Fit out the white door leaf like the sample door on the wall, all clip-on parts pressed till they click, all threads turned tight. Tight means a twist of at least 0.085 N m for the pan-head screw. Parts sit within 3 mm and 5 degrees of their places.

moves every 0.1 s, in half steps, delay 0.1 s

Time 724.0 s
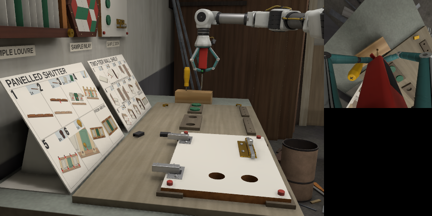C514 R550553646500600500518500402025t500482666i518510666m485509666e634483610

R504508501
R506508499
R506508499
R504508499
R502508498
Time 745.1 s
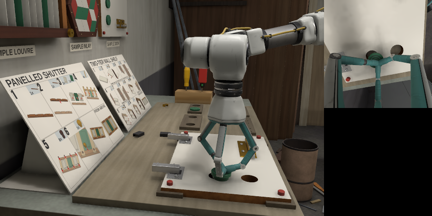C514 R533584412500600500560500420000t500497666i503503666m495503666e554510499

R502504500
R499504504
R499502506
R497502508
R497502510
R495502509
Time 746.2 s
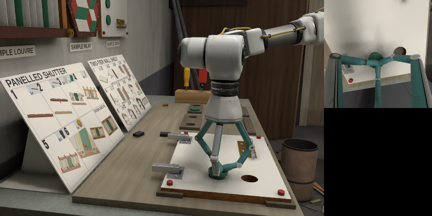C514 R531584415500600500560500420000t500498666i503503666m495503666e554511501

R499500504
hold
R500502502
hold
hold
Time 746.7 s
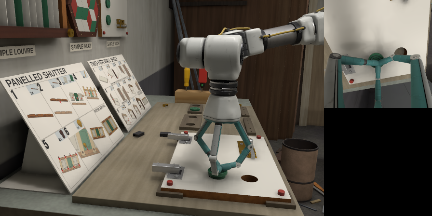C514 R531584415500600500560500420000t500498666i503503666m495503666e554511501

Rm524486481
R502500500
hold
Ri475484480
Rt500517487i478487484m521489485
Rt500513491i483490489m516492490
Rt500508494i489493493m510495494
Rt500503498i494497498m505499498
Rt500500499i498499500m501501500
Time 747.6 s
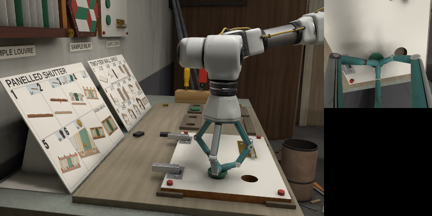C514 R531584415500600500560500420000t500497666i503503667m495503666e554511501

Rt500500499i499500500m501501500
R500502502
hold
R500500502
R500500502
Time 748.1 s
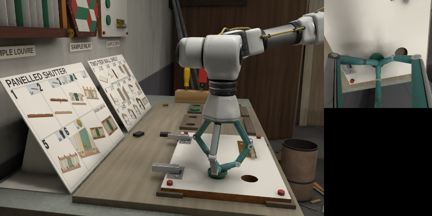C514 R531584415500600500560500420000t500495666i504505667m494504667e554510502

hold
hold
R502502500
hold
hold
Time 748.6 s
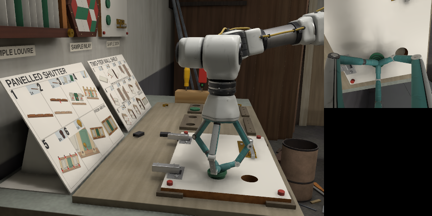C514 R530584416500600500560500420000t500495666i504505667m494505667e554510502

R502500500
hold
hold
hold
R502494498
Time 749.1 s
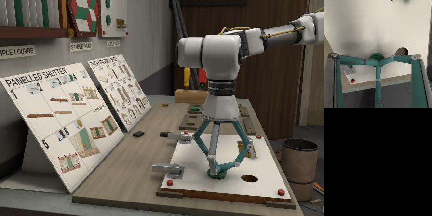C514 R530584416500600500560500420000t500495666i504505667m494505667e554510502

R504490499
R504486499t500502499i498499499
R504484499
R502488500i497498499
hold
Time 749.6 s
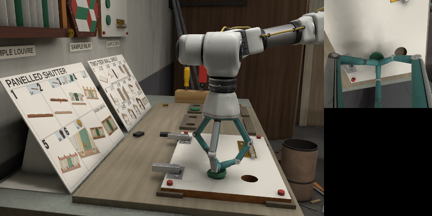C514 R530582416500600500560500420000t500496666i504505668m494505667e554510502

Rt500502500
hold
Rm503499499
R502498498500502500500
R502498498500512500500t500497499i502501499m499502500
R502496498500526500500t500487500i510506500m492506501
R504496501500534500500t500482501i515509501m488508501
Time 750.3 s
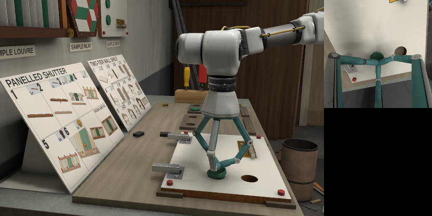C514 R530582416500600500557500418002t500494666i505505668m493506667e554509502

R504498501500538500500t500486501i513507501m489506501
R502498502500538500500i507503500
R502498502500536502500t500499500i502500499m498500499
R502498500500526502500i500499499
hold
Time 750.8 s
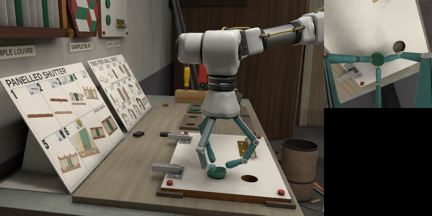C514 R530581416500600500533500406033t500477667i520513668m481512668e554510502

R502498498500504500500
Rm500499500
Rt500501500i499499500
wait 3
R500500500
R498502502
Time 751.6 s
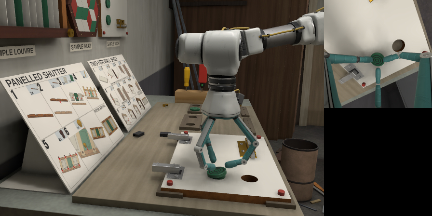C514 R530582416500600500530500405031t500478667i519511668m481511667e554510502

R498504502
R500504500
hold
hold
hold
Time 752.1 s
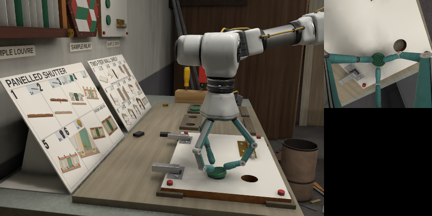C514 R530583416500600500530500405031t500478667i519511668m481511667e554511502

hold
R502500498
R502502498
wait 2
R502500500
hold
R500502500
R500504500
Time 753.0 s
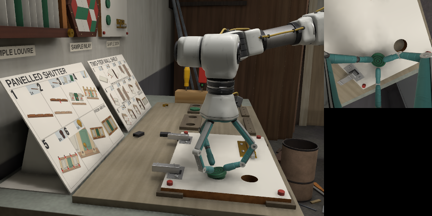C514 R529583416500600500530500405031t500478667i519511668m481511667e554511502

R498504500
R500504500
R500502500
hold
R502502500
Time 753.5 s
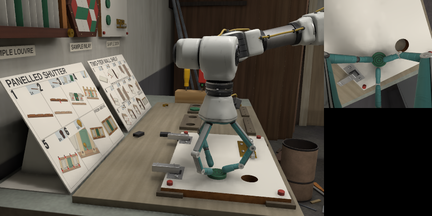C514 R529584417500600500530500405031t500478667i519511668m481511667e554511502

hold
R504502499
R502502498
R502504498
R502504500
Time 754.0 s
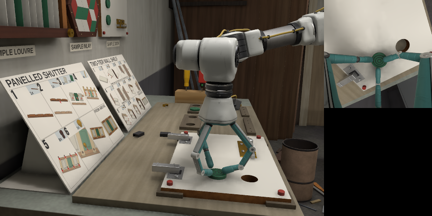C514 R529585417500600500530500405031t500478667i519511668m481511667e554512502

hold
hold
R502496498
R504494499i501499500
R508494497
R512496498
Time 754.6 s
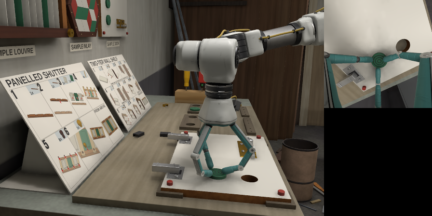C514 R529586417500600500530500405031t500478667i519511667m481511667e554512502

R512500498
R508506499
R504514499
R502520498
R502526498i500501500
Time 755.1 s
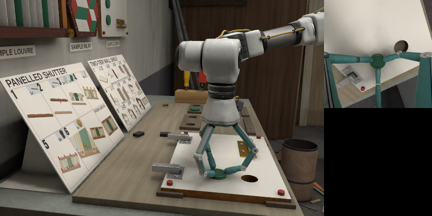C514 R530586416500600500530500405031t500479666i519510667m481511667e554512502

R502532498t500499502i499501501
R502534498t500500501i498500500m502499500
R502536498t500503500i494497499m506496499
R502536498t500507498i490495496m510494496
R502532498t500511497i487492495m513492495
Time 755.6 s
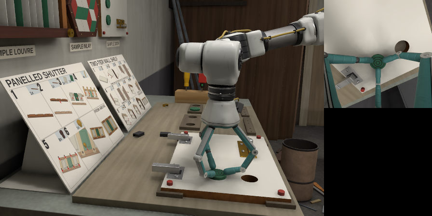C514 R530587417499600500530500405025t500480663i516509664m485509664e554513502

R505518497t500508499i492495497m508495497
R505502497t500501503i499499502m501499502
R504482499t500496505i504503505m495503505
R504468499t500494506i507504506m493504506
R504468499t500494505i506504504m493504504
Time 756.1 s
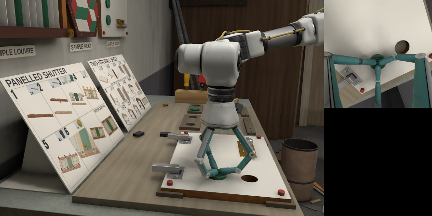C514 R530587416500600500530500405011t500487663i510506663m490505663e555513502

Rt500493504i508505504m492505504
hold
R502496500i504502501m496502501
Rt500499500
hold
hold
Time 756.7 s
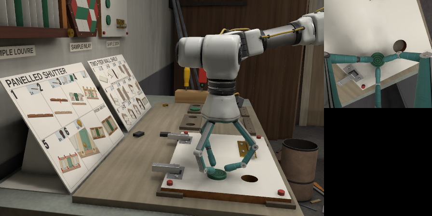C514 R530584416500600500530500405031t500478668i519511667m481511667e554511502

hold
R502498500
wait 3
R504474503t500494500i505503500m495503500
R505448511500498500500t500492500i507504500m493504500
R503422535500496500500
R505418563
R505434594500496500500
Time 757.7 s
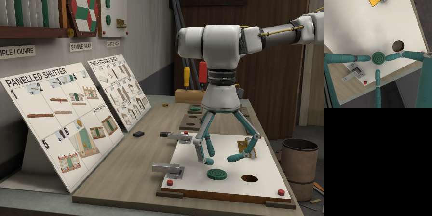C514 R530579418500600500530500405044t500471668i524514667m475514667e553508505

R506456616500496500500
R507480628500494500500
R508492632502494498500
R508498632502494498500
R508498632
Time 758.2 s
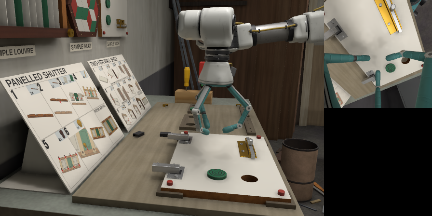C514 R531568443499600499534499406047t500470668i526515667m474515667e553505529

R506498632502496500500
R508496632500496498500
R508498630500494498500
R508498630
R506498630502494500500
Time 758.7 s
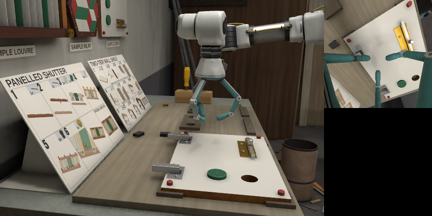C514 R532568469500600499537499407047t500470668i526515667m474515667e561504556

R506496632
R506496632502496500500
R508496632502496500500
R508498632502494500500
R508498630
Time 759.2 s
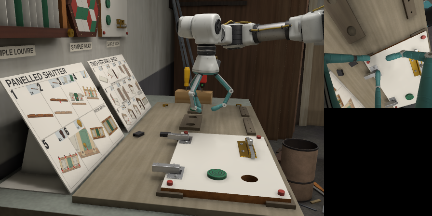C514 R533568500500600500541500409047t500470668i526515667m474515667e576502578

R506498630500494500500
R506496630
R508498632500496498500
R508496632500496500500
R508498632502494500500
